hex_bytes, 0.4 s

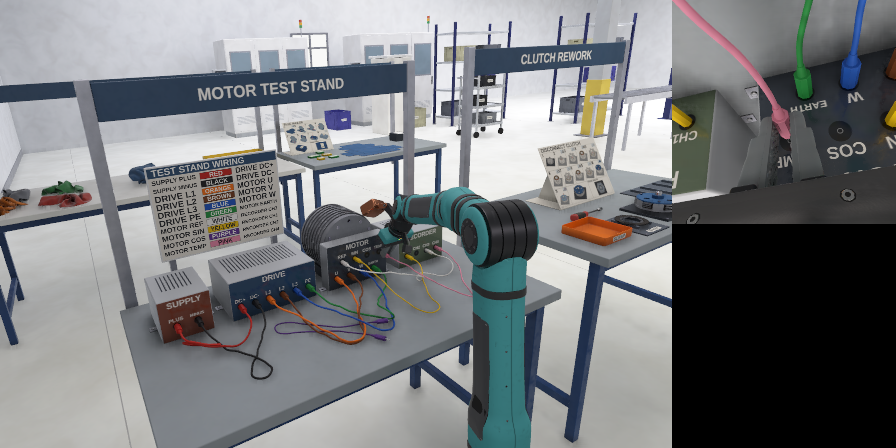R 140 629 1452, -27 84 48, -87 0 -49, 12. Base. Camera 735, -2 33 94, 100 5 0

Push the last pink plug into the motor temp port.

7DB7EF81F7F97F5805EC6800800800
